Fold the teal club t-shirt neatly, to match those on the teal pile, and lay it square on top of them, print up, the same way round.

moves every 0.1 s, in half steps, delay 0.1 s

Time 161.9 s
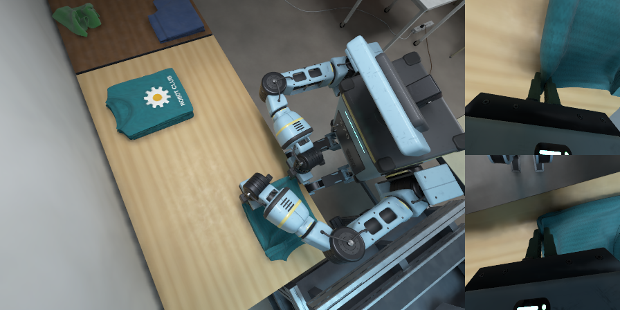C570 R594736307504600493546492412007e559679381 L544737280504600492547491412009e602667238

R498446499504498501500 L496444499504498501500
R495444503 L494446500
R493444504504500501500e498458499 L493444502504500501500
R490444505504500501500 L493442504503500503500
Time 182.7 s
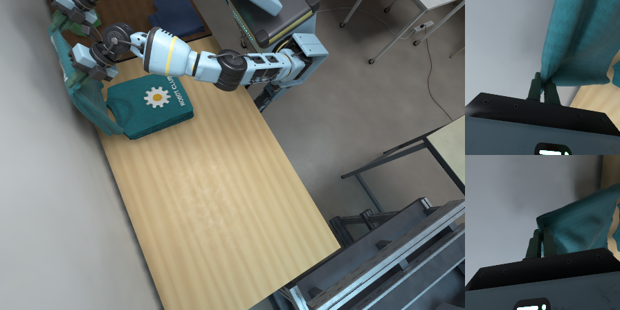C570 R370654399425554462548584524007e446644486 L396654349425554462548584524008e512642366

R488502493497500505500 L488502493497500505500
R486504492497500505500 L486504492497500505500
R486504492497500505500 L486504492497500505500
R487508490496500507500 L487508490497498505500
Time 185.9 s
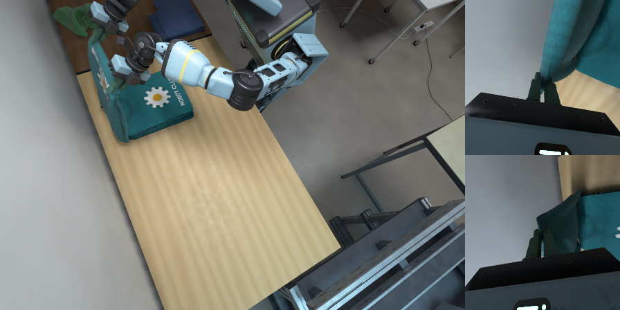C570 R391673410434567467560574530007e441646504 L417673360434567466560574530008e525643349

R523516513503500495500 L523518513503500495500e506498494
R521516512503500495500 L521518512503500495500e508498493
R519518511 L519518511e508498493
R517518510502500497500 L517514510502498497500e506502494
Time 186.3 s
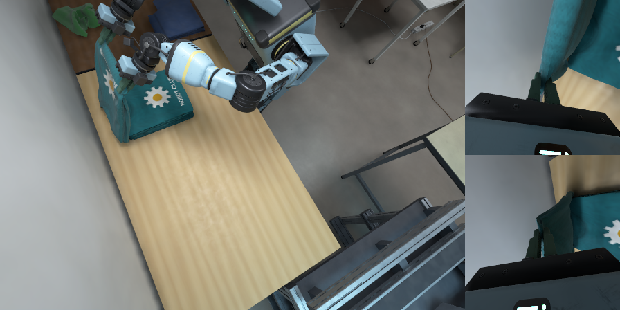C570 R396677412436570468562571532007e441646506 L422677362437570467563571531008e527642348

R516516509502500497500 L516516509
R514512508502500497500 L514514508502500497500
R513514505502500497500 L513514505
R510510506 L510510506502500497500
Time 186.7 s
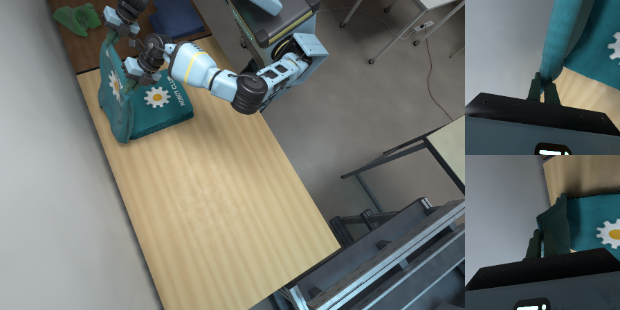C570 R400680414438572469564570532007e440647508 L425680364438572468564570532008e528643346

R509510505501500498500 L509510505
R507508504 L506508506
R505506503501500498500 L505506503
hold
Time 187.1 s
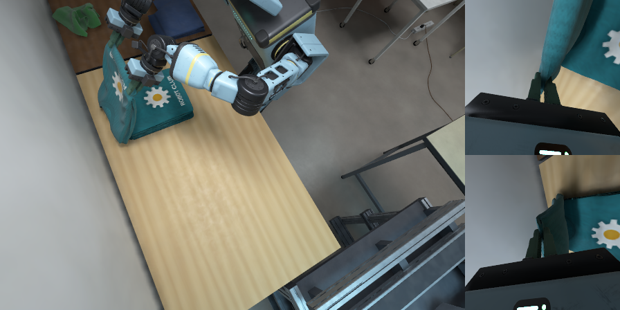C570 R402682415439573469565569533007e440648509 L427682365439573468565568533008e528643346

hold
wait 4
R503504502500498500500 L503504502503500499500
R507508504 L507508504
R510510506 L511512504
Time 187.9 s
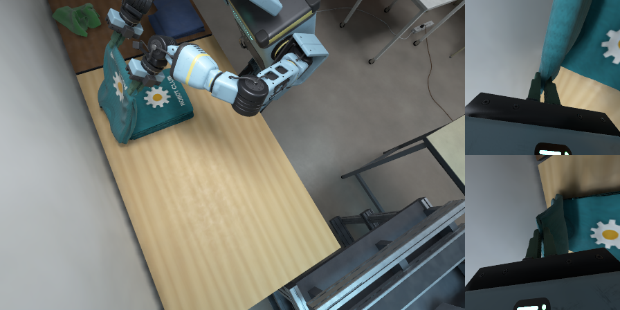C570 R402683415439573469565568533007e440648509 L428683366439573469565568533008e529643345

R512512507 L513514505
R515516506 L515516506
R517520507 L516518509
R520522509500498500500e499500513 L520522509
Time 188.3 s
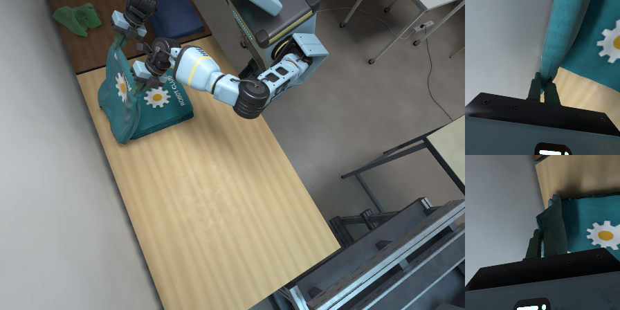C570 R405686416439573469565568533007e440649511 L430686367439573469565568533008e530645344

R521524512 L524524511500498500500e509504491
R525526512 L527526513e511498492
R527530513500500500500 L529528514499498502500
R527532513499500502500 L529532514
